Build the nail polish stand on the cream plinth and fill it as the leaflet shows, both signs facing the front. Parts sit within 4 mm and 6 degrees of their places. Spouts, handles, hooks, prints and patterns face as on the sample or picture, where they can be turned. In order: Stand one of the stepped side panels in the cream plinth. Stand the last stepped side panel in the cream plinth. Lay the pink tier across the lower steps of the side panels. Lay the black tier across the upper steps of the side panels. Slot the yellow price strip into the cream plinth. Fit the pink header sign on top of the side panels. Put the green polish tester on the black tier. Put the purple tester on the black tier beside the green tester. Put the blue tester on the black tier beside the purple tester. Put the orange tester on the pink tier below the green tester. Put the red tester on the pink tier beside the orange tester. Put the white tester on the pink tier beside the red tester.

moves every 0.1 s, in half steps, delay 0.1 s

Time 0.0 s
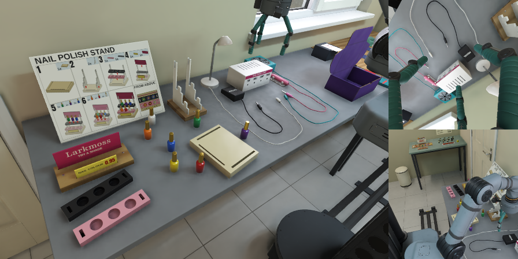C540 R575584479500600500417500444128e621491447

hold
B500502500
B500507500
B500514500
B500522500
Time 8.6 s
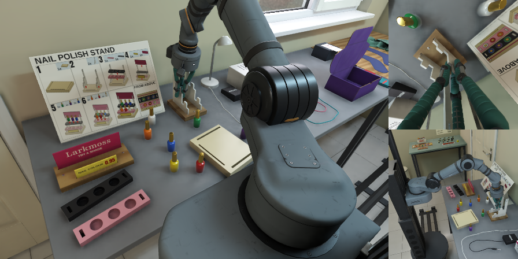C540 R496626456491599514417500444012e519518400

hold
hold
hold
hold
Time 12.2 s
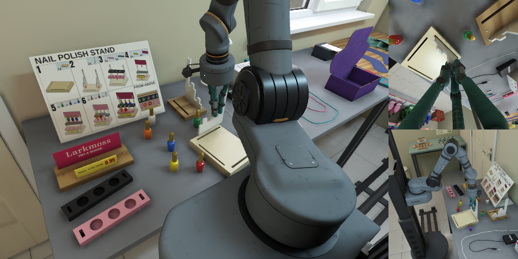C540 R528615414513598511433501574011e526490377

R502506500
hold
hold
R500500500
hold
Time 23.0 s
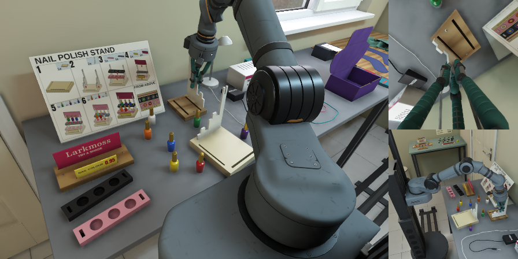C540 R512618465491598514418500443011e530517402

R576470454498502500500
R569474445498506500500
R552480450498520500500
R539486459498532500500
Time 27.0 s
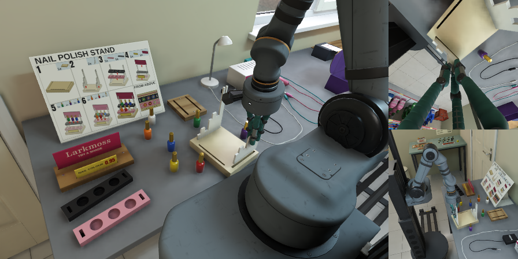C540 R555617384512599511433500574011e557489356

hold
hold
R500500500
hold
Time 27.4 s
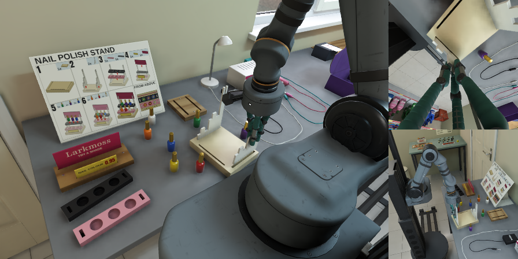C540 R555617384512599511433500574011e557489356

hold
R500502500500500498500
R498508500502500496500
R498510500502500496500
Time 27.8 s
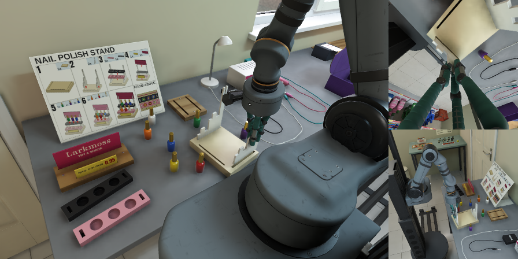C540 R555617384513599511433501574011e557489356

R500510498
R500508500
R500506500
R500506500
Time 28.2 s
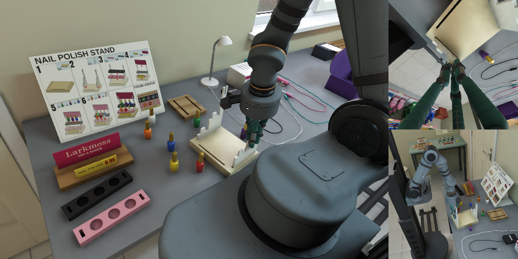C540 R555619384514598511433501574011e555492356

R500506500
R500504500
R500504500
R500508500
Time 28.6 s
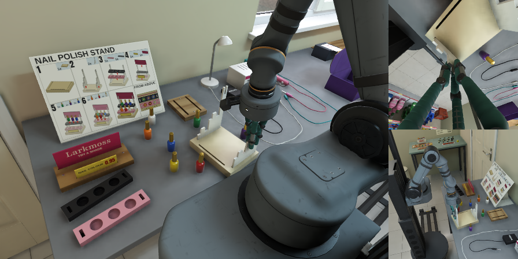C540 R555621384514598512433501574011e555492356

R502510500
R500510500
R500510500
R500510500
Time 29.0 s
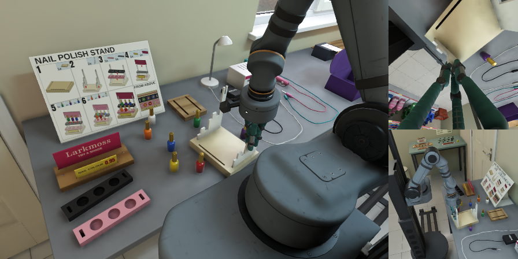C540 R555622384514598512433501574011e555494357

R500508500
R500506500
R500504500
R500504500
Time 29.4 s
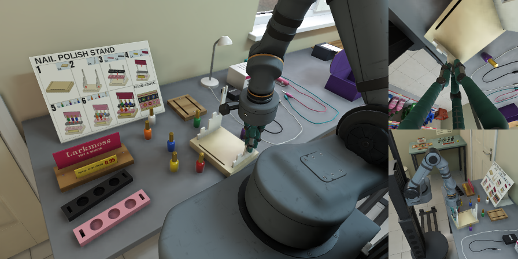C540 R555624384514598512433501574011e554496358

hold
R500500500
hold
hold
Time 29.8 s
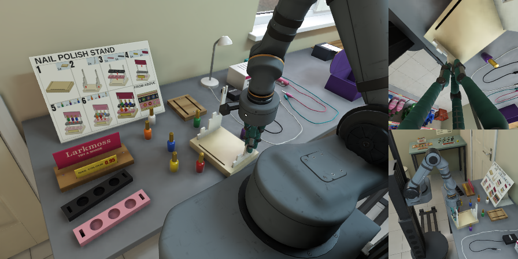C540 R555625384514598511433501574011e555496358

hold
hold
hold
R500500500500500500516
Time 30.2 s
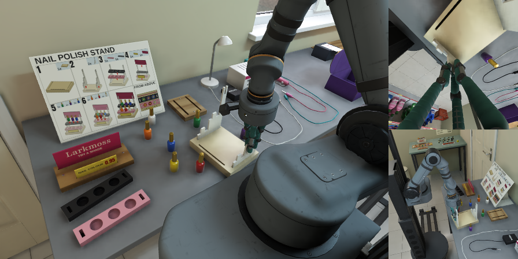C540 R555625384514598511433501574011e554496358

hold
hold
hold
hold
hold
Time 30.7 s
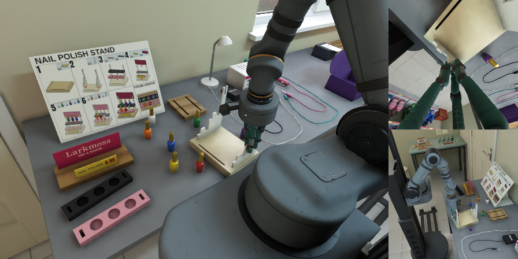C540 R555625384514598511433501574016e555496358

hold
hold
hold
R500488498
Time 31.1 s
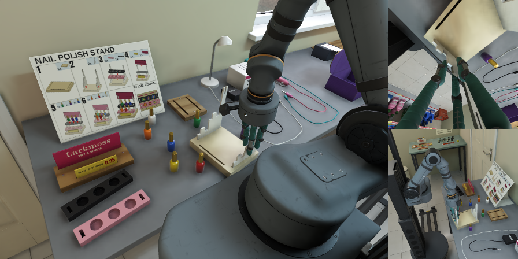C540 R555625384514598511433501574027e555496358

R500472498
R500452500
R500438500500500498540e521458462
R494442498500500498540e522468456
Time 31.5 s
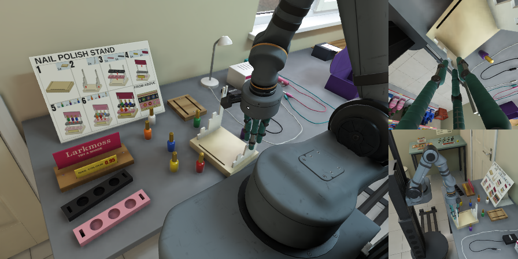C540 R555617384514598512433501574027e556491355

R485456491498500500540e513480463
R459470485498500500540
R434484479498500500540
R410494477498500502540
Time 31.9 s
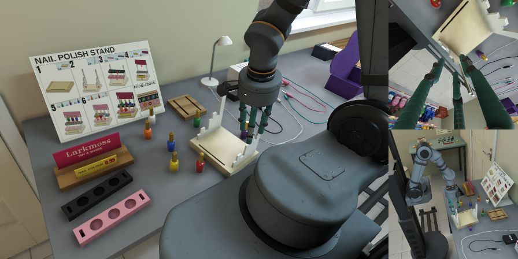C540 R549608381514598512433501574052e558486347

R399500478498500504535
R395506485493502509500
R390510495487502515500
R390516495484502519500
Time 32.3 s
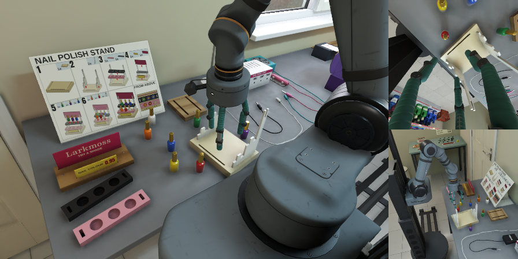C540 R527608378510599508433501575087e548486348

R393518487486502519500
R402522466491500513500
R414524447
R421528433
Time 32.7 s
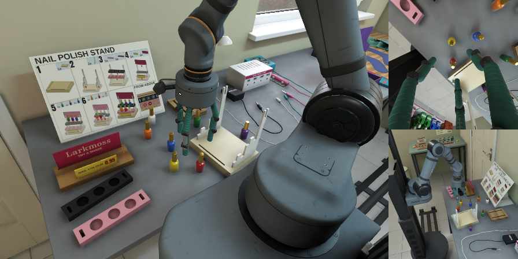C540 R505613372501600500434501575091e536490354

R426528428
R428528426
R428528424
R428528424
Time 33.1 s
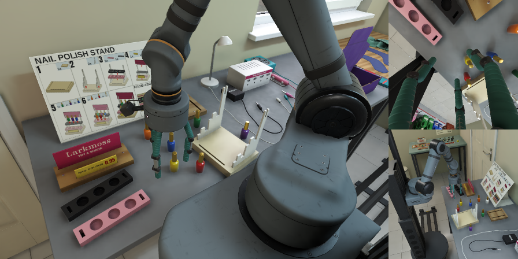C540 R489619357501600500434500575091e521494348

R430528424
R430528426
R428526426
R433528430
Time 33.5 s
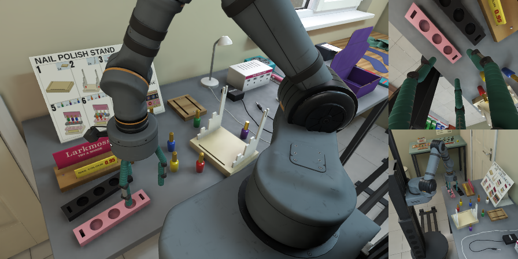C540 R474625341501600501434500575091e507500340

R443530437e457534464
R459530457
R480528478
R493520493
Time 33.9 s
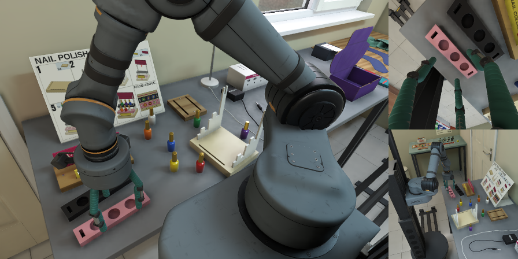C540 R463631329501600501434500575091e496507333

hold
hold
hold
hold
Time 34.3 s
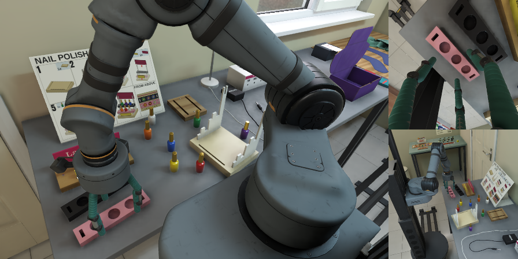C540 R462633329500600500434500575091e494509332

R500504502
R500508502
R498512502
R498512502498502502500
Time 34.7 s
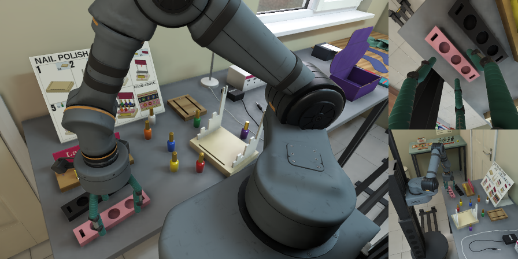C540 R462634329500600500434500575091e494510332

R498510502
R500510502500500500500
R500512500
R500512500
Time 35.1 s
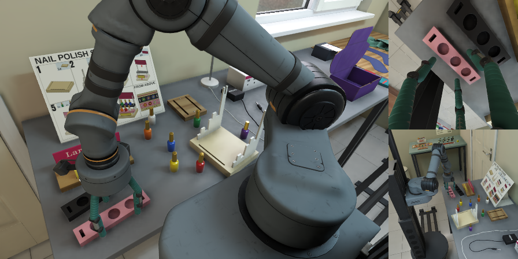C540 R462637329500600500434500575091e493512333

R500512500
R500510500
R500510500
R498508500
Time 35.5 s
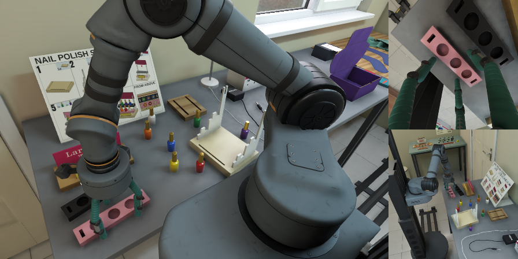C540 R462639329500600500434500575091e492513332

hold
R500500500
R502498500500500500460
hold
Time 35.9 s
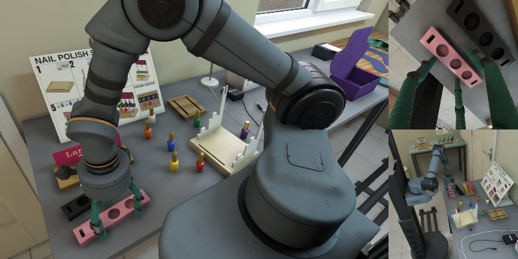C540 R462640329500600500434500575091e491514332

R500500500
hold
hold
hold
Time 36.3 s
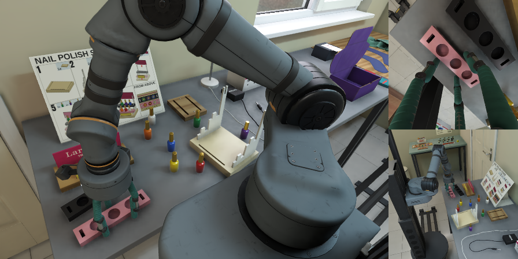C540 R462640329500600500434500575068e491514332

hold
hold
hold
hold
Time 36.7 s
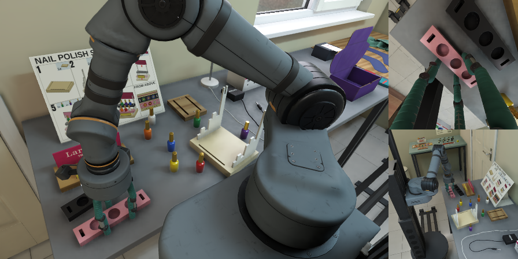C540 R462640329500600500434500575062e491514332

hold
hold
R504486504
R509472513
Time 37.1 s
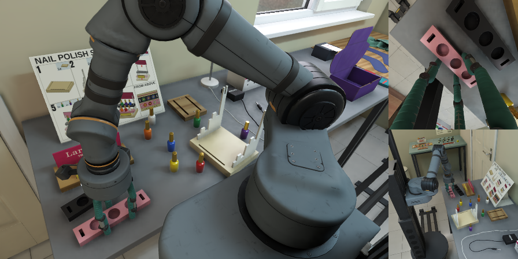C540 R462640329500600500434500575061e491514332

R524462528500498500500
R537460541500492500500
R533466539500480500500
R527476532500468500500
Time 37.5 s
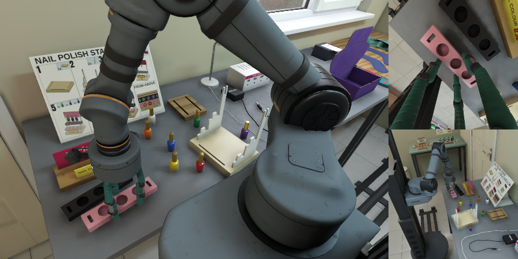C540 R468632336499600500431500572061e498507336

R524480528500462498500
R526480530500462498500
R529478534502462500500
R531476537502462500500
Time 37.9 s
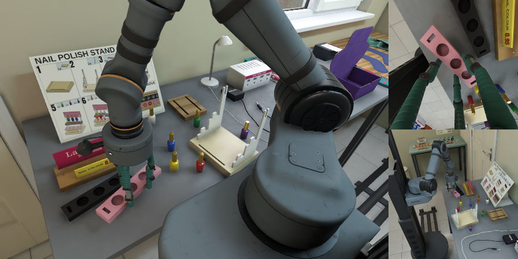C540 R473627342500600499414500550061e503502341

R531476539500462500500
R533476541500462500500
R537474543500460500500
R540474545500460498500
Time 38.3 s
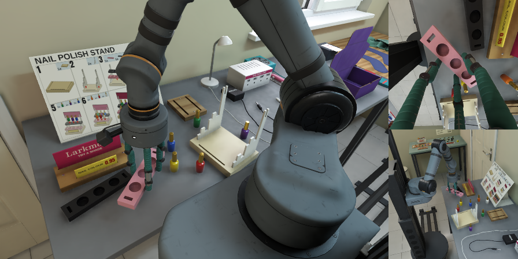C540 R480622351499600499403499523061e510497345

R540474547502462498500
R538474547502462500500
R538472545500460500500
R541474543500462498500
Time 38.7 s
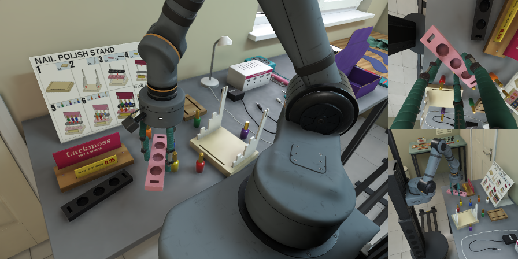C540 R489616361499600499400499494061e519493350

R539478543502462498500
R539482541502460500500
R539482539500460500500
R539484537500462500500
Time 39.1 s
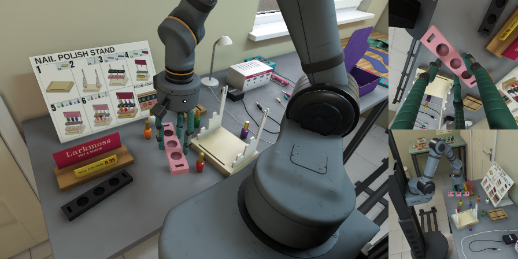C540 R497611370499600499406499465061e528490353

R537488537500462500500
R541490535500462498500
R545492538502466498500
R555494543502474500500
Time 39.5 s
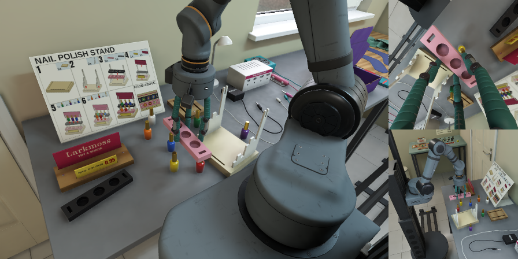C540 R506608378500600498420499440061e535488356

R572502548500486500500
R586512553
R588524547
R579534535502500498500
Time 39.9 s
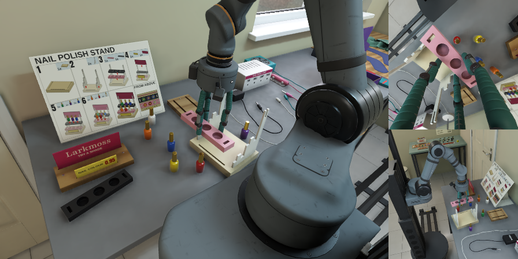C540 R522610388499600498425498434061e543489360

R553540520e518524526
R525538510e507524519
R508524503e499516510
R502512502e495506510
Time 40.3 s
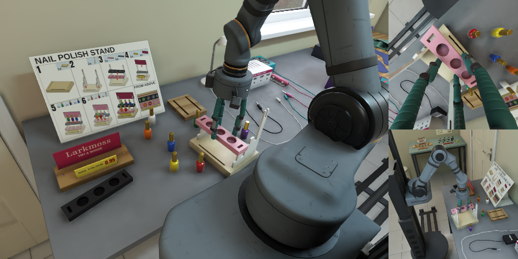C540 R532618392500600498425499433061e548493366

R500506500e498502504
hold
hold
hold
